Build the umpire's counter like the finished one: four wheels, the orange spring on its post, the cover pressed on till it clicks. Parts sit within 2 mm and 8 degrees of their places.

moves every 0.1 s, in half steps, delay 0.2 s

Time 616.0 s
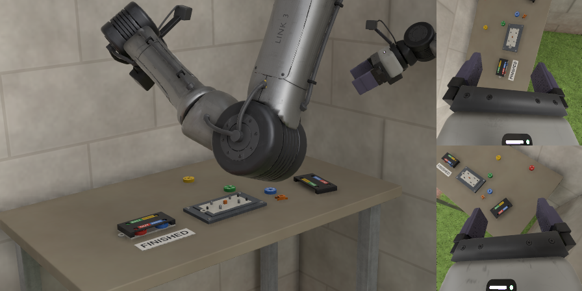C517 R586580644418554518515491598094e674562572 L482562549534565568564537433094e515564460

hold
B500500502
B500500508
B501500516
B502500525
B503500533
B503500541
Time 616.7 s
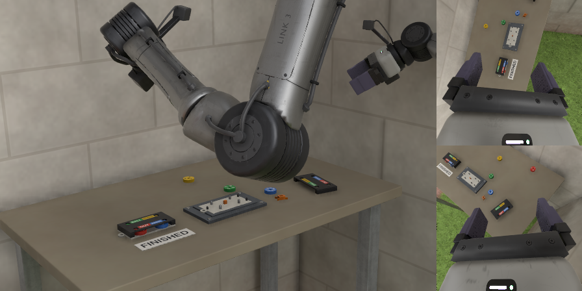C517 R584581644417554516513491599094e673562573 L481562547532565569566537434094e516564459

B503500548
B503499555
B504499561
B505499567
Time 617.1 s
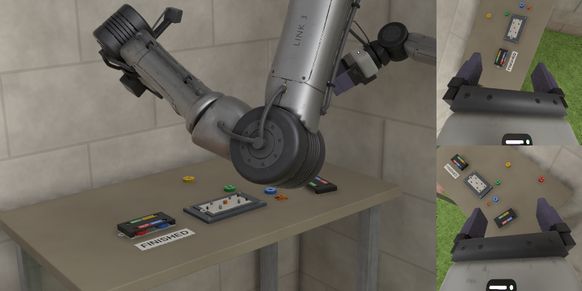C517 R568580643416554507502491600094e664562582 L477562535524565572573537442094e522564451

B506499573
B506499578
B506498581
B505497584
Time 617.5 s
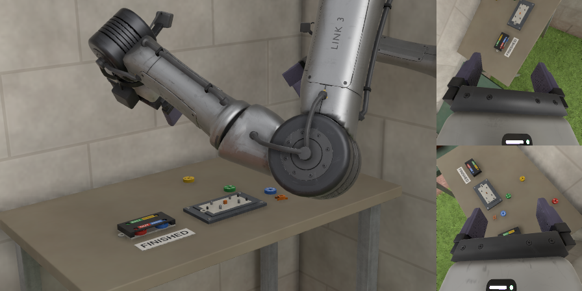C517 R543580637416554491484491598094e649562595 L474562514510565576582537457094e533564440

B506497586
B506497588
B506497588
B506496588
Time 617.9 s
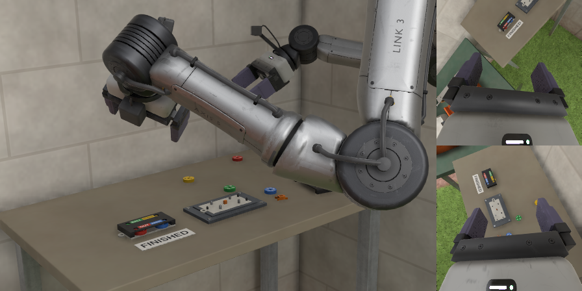C517 R514581624421554471461491592094e626562608 L476562488492565576590537477094e551564430

B505496587
B505495586
B504496583
B504495580
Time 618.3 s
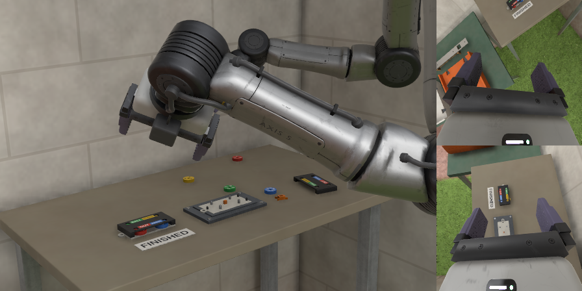C517 R487580602431554453439491579094e600562615 L484562461473565572593537501094e571564424

B503496576
B503496571
B502496565
B502496559
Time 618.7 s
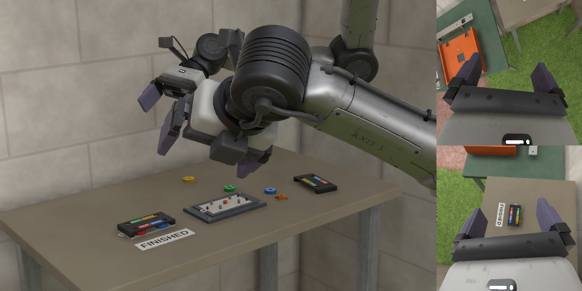C517 R469581578443554438423491563094e576562617 L498562440458565564590537522094e592564424

B502497553
B501497545
B500498538
B500499530
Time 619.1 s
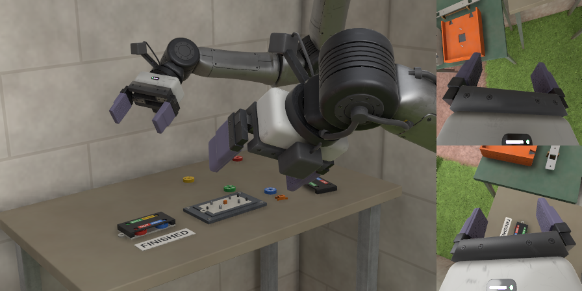C517 R459581557455554429413491549094e558562614 L512562427447565555585537537094e607564427

B500500522
B500500513
hold
hold
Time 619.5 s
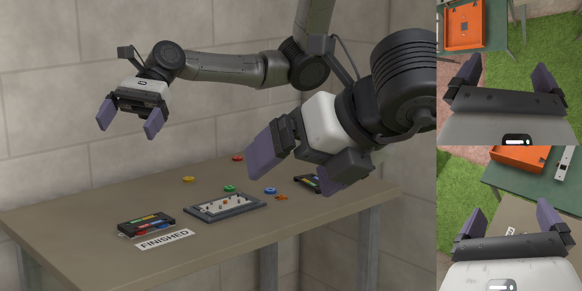C517 R456580545462554425409491540094e549562611 L521562420442565550581537545094e616564430

hold
hold
hold
hold
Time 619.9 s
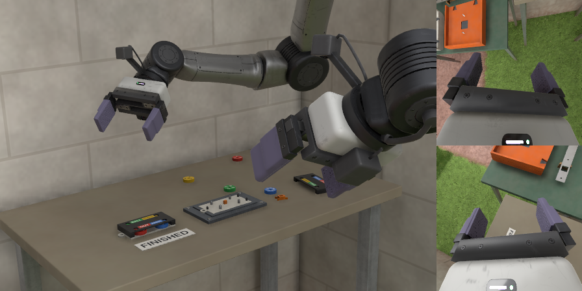C517 R456580545462554425409491540094e549562611 L522562420442565550581537545094e616564430

R503502499502498501500
R506506497507490504500
R513514496514482507500
R518520496520472513500
R529528497527462517500
R537534499535452520500e479482527
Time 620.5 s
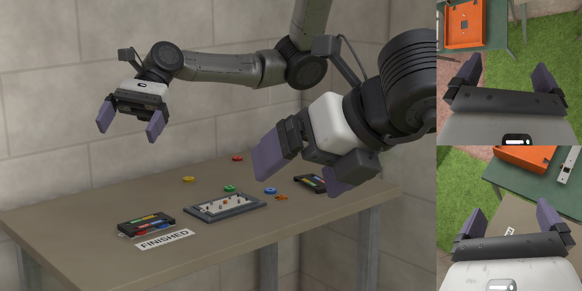C517 R457582544466557425407487533094e548561613 L522562420442565550581537545094e616564430

R542542506539444520500
R549550514543434522500
R555554529544426523500
R563558544545418521500e470462545
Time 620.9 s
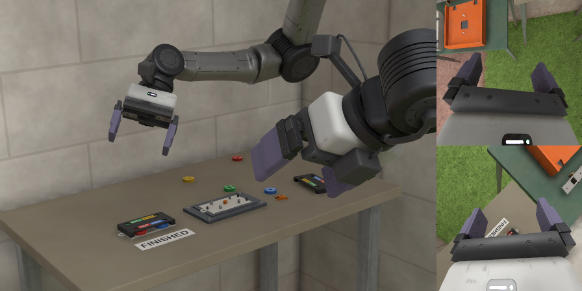C517 R464589544480570431405470497094e543557618 L522562420442565550581537545094e616564430

R567558558545412517500
R568556574545406512500
R566552593544402507500
R567546609542400502500
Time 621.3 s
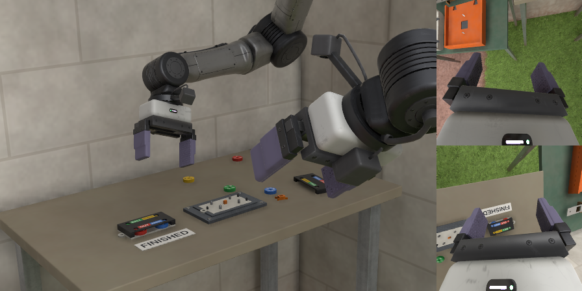C517 R477600552502587452429467438094e537549628 L522562420442565550581537545094e616564430

R567538623539402494500
R562526632537404485500
R555514637535408480500
R550502637532414474500
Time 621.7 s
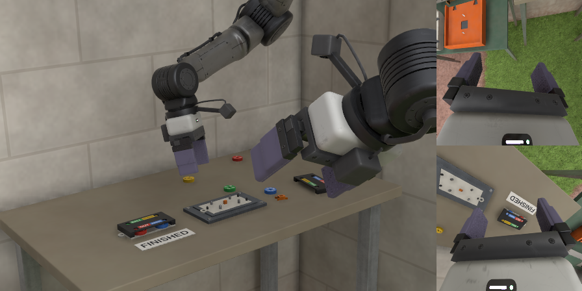C517 R490610574521597489489491401094e530538638 L522562420442565550581537545094e616564430

R547492635529422470500
R541484630527430466500
R536476621525440466500e481446524
R530474606522450466500e483452520
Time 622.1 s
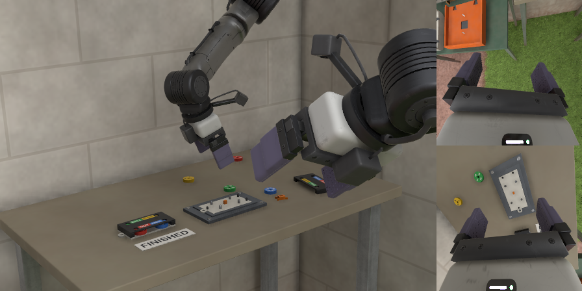C517 R501611602532590528549510413094e526526645 L522562420442565550581537545094e616564430

R523472589518460469500e487460516
R519474571514468473500
R514478555511478479500
R510486537507486486500
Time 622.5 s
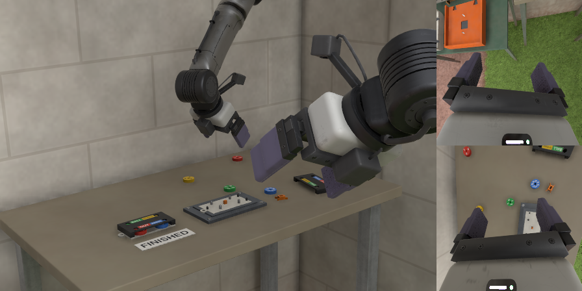C517 R507606625536576554579506439094e523516650 L522562420442565550581537545094e616564430

R506492519504492493500
R502498505
hold
hold
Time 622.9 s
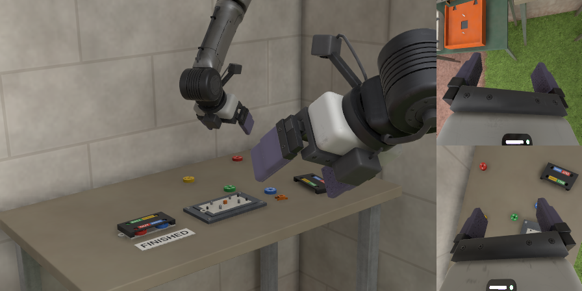C517 R509603633537568563586500450094e522512651 L522562420442565550581537545094e616564430

hold
R500504500 L500504500
R500516500e498516499 L500516500e500514500
R501532498e498532499 L500532500e500532500
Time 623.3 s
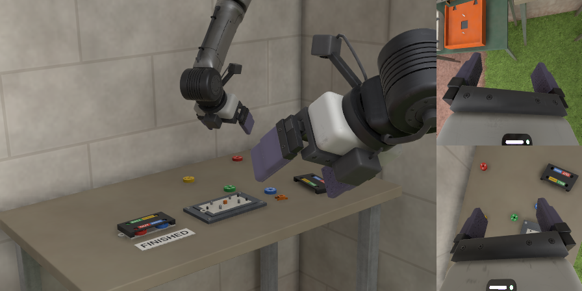C517 R509603633537568563586500449094e522512651 L522562420442565550581537545094e616564430

R501546498e499548497 L500546500e502544501
R500554500e502554496 L500554500e503546504
R500552500e501550498 L500552500e503546504
R500546500e498546499 L500546500e500544500
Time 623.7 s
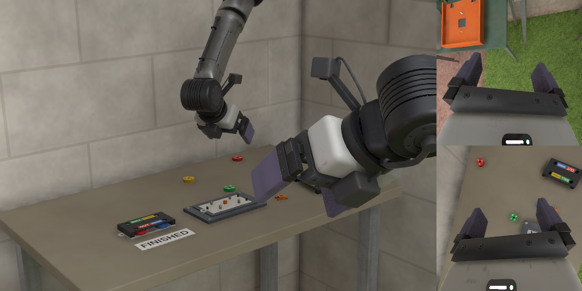C517 R509612633537568563586500449094e522521651 L522571420442565550581537545094e617571430

R500540500e500542500 L500542500e500544500
R500534500e499536502 L500534500e497542496
R500520500e498522504 L502520501e497532496
hold
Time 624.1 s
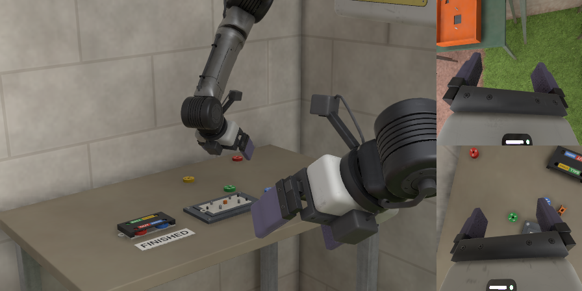C517 R509620633537568563586500449094e522528651 L522579420442565550581537545094e617578430

hold
hold
hold
R502514501501500498460
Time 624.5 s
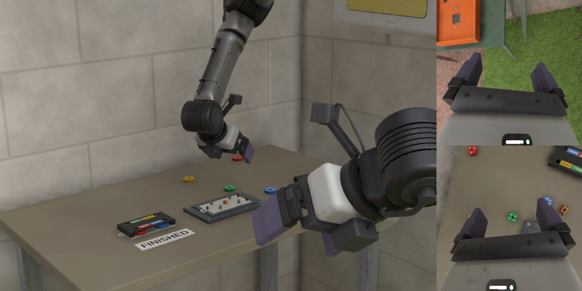C517 R509621633537568563586500449094e522530651 L522580420442565550581537545094e616582430

R499528502501500498460
R499544502500502500460
R498550504
R499552502500500500500
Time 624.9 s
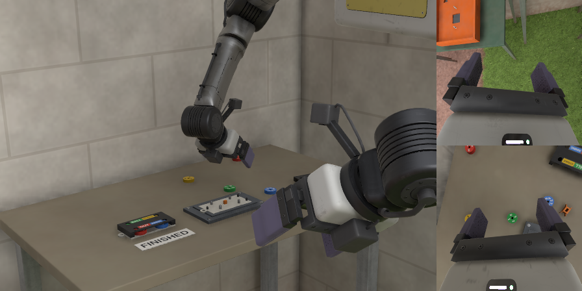C517 R509625633538568563586500449094e522533650 L522580420442565550581537545094e616582430

R500548500500500500460
R500540500500500500463
R499532502
R500522500
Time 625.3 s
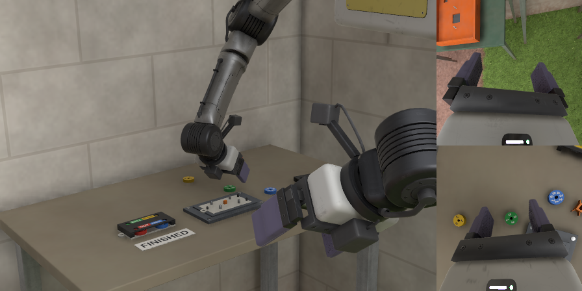C517 R509635634538568563586500448064e524541647 L522580420442565550581537545094e616582430

R500516500
hold
hold
hold
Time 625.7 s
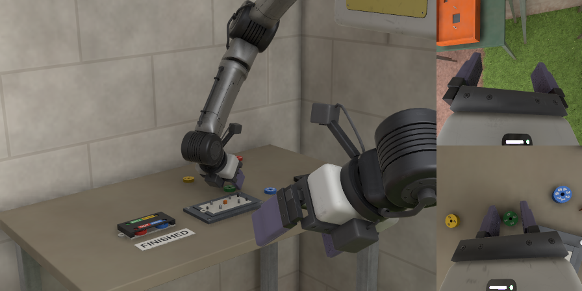C517 R509640634538568563586500448040e524545644 L522580420442565550581537545094e616582430

R500500500500500500484
hold
R500502500
hold
hold
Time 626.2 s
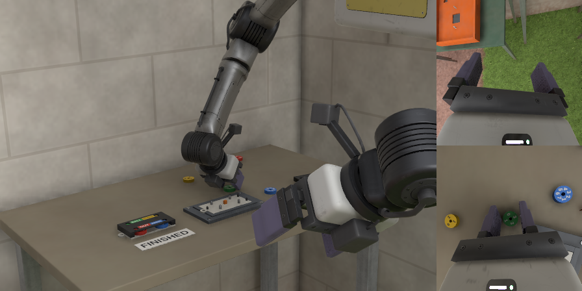C517 R509640634538568563586500449032e524545644 L522580420442565550581537545094e616582430

hold
R500500500500500500494
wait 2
R500488500500498500492
R498476499
R497470496500490500500
R495472493500480500500
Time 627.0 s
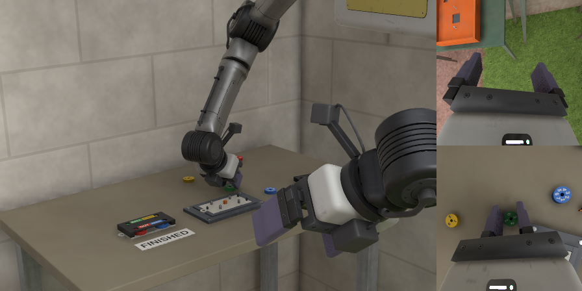C517 R509638634537568563586500449028e524544645 L522580420442565550581537545094e616582430

R495476488500472500500
R491480486500466500500
R490484485500462500500
R488486485500460500500
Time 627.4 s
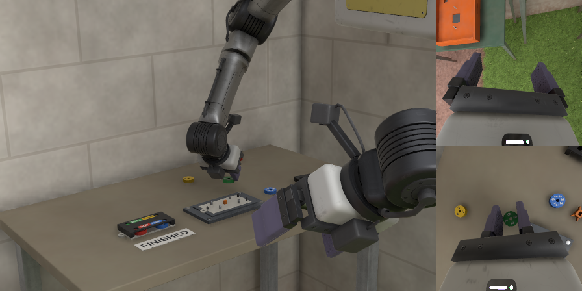C517 R508633632528568568593500462028e523541647 L522580420442565550581537545094e616582430

R489488483500462500500
R489490483500462500500
R489492483500460500500
R489492483500460500500
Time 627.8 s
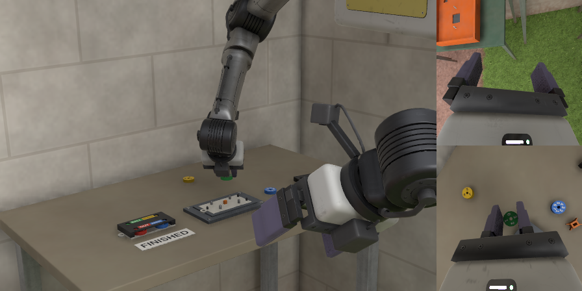C517 R506630629508568573599500489028e523539647 L522580420442565550581537545094e616582430

R489492483500460500500
R490494484500460500500
R490494484500460500500
R489496483500462500500
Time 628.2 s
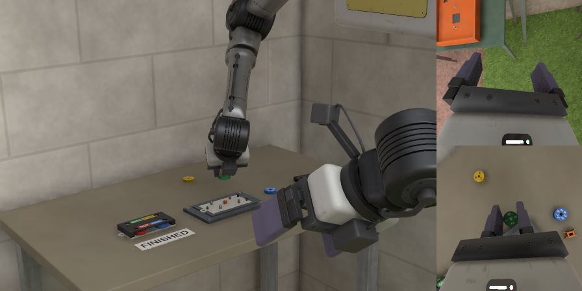C517 R503628625487568572598500518028e523539647 L522580420442565550581537545094e616582430

R489496483500462500500
R490496481500460500500
R490496481500460500500
R490496481500460500500
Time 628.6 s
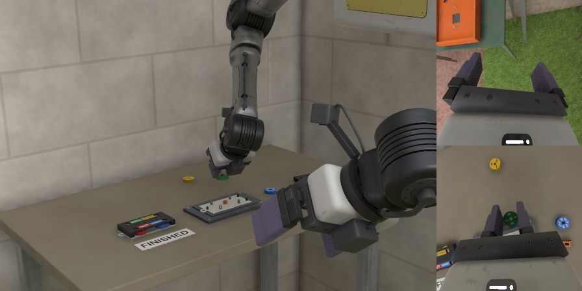C517 R501627621468568566590500544028e523538648 L522580420442565550581537545094e616582430

R488496480500460500500
R491498479500460500500
R491498479500462500500
R491498479498462499500
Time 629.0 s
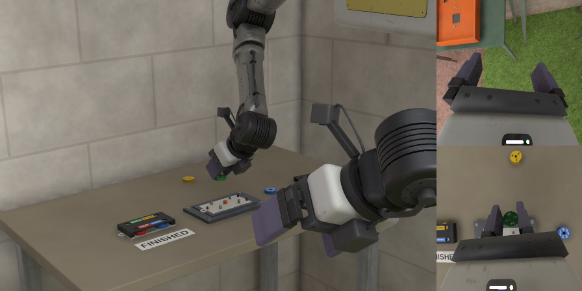C517 R499627617451568554573499568028e523536649 L522580420442565550581537545094e616582430

R490498481498460499500
R491500479499460502500
R493500478499460502500
R493500478500460500500
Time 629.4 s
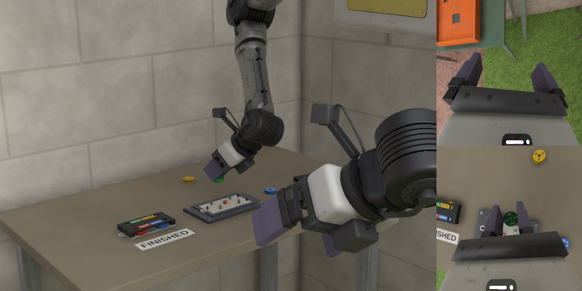C517 R497626613438568538552500586028e523534650 L522580420442565550581537545094e616582430

R492500480500460500500
R491502479500462500500
R491502479500462500500
R492502480500460500500
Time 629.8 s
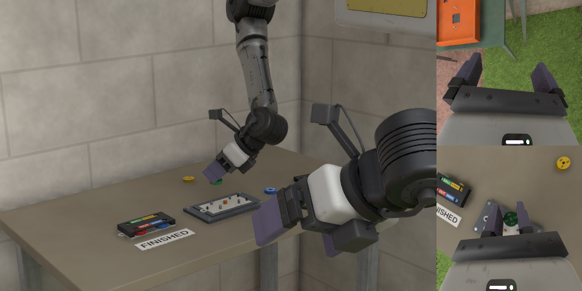C517 R496626609429568519526500597028e523532651 L522580420442565550581537545094e616582430

R494504481500460500500
R495506479500460500500
R493506478498462499500
R494506481500466500500
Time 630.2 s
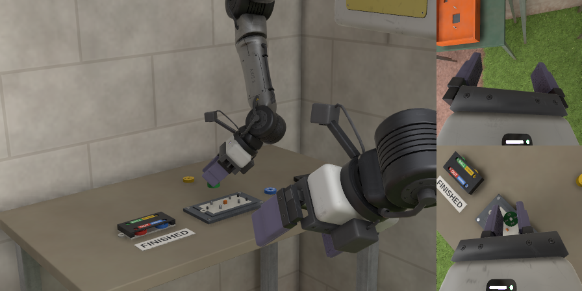C517 R494627605427568499498499600028e522529652 L522580420442565550581537545094e616582430

R495508484500470500500
R497508485500474500500
R497510489500478500500
R497510492500482500500
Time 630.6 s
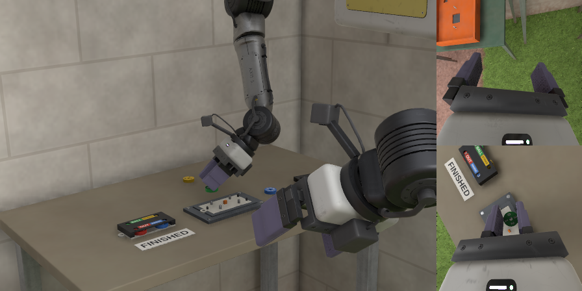C517 R493629601429568482475500597028e522528652 L522580420442565550581537545094e616582430

R499512493500488500500
R500510496500494500500
R499506497
hold
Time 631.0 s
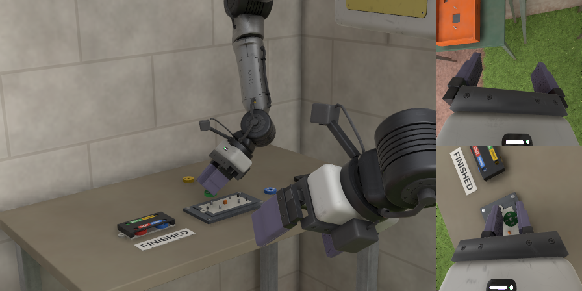C517 R493631599431568474464499593028e522528652 L522580420442565550581537545094e616582430

hold
hold
R503506499500498500500
R503510499
R503514499
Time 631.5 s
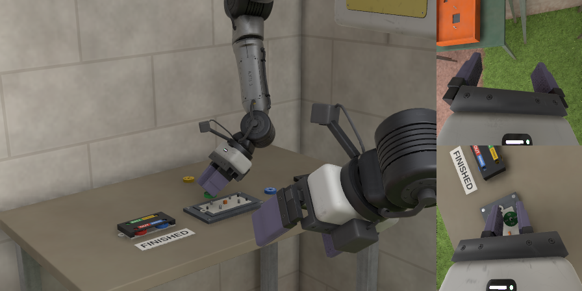C517 R493631599432568474464500593028e522529652 L522580420442565550581537545094e616582430

R502512501
R502510501
R500508500
R500508500
